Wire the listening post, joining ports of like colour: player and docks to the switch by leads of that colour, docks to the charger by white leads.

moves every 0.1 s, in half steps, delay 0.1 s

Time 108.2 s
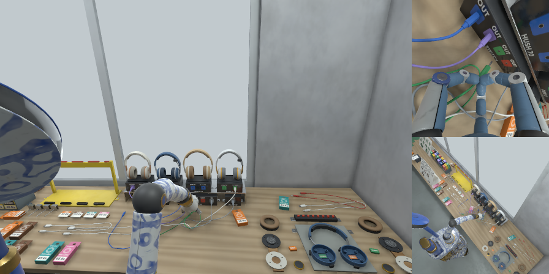C519 R473680490514577563593469517001t500489633i507503631m494505634e452590383

Rt500504498i498500499m506495496
hold
Rm506495495
hold
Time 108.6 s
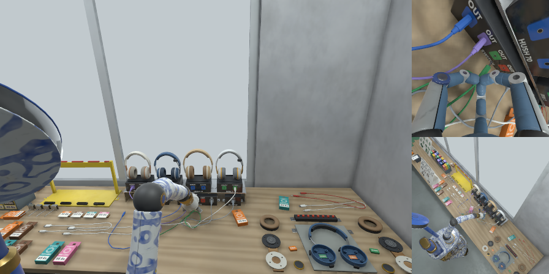C519 R473681493515576563593468517001t500490633i507503631m494505634e451592386

R497498508502498500500i497499498
R496496520504494500500
R498498520504494500500
R503502510
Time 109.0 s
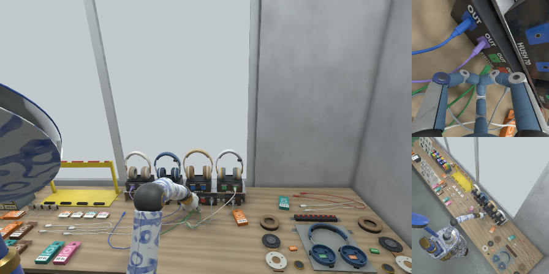C519 R473681496514575564593467518001t500490633i507503631m494505634e452593388

R502502506
R504504504
R504506504
R504506504
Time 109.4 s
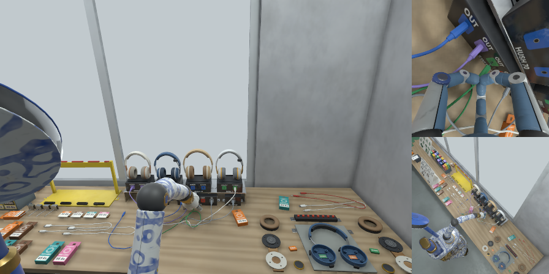C519 R473681497513575565593467519001t500490633i507503631m494505634e453593389

R502502506
R501498506
R498498504
Rm507494494
